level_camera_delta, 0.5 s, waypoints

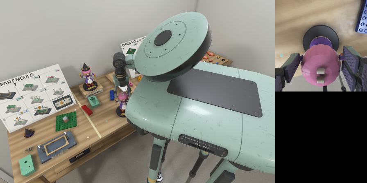R -99 688 732, 0 100 0, 95 0 30, 69. Base. Camera 840, 0 67 74, 100 1 0

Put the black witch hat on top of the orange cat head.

R448448483500506499500 B500500500
